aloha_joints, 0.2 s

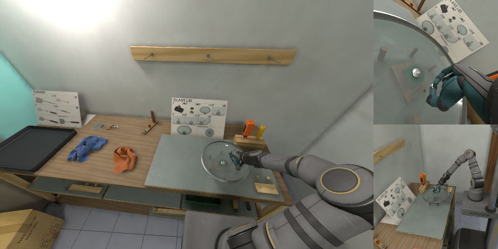R joints 69 34 52 126 28 4 -77, 462 -64 84, 3 1 -100, 94 34 3, 5, tips 15 26 90, 16 49 92, 5 38 53. Torso joints 527. Base. Camera 23 167 747, 74 8 -67, 11 -99 0
[1.199, 0.602, 0.902, 2.198, 0.493, 0.072, -1.340, 0.06, 0.015, 0.026, 0.090, 0.016, 0.049, 0.092, 0.005, 0.038, 0.053, 0.527, 0.000, 0.000, 0.000]

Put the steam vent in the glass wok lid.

[1.195, 0.618, 0.899, 2.198, 0.488, 0.054, -1.344, 0.00, 0.016, 0.034, 0.086, 0.017, 0.041, 0.087, 0.005, 0.038, 0.053, 0.527, 0.000, 0.000, 0.000]
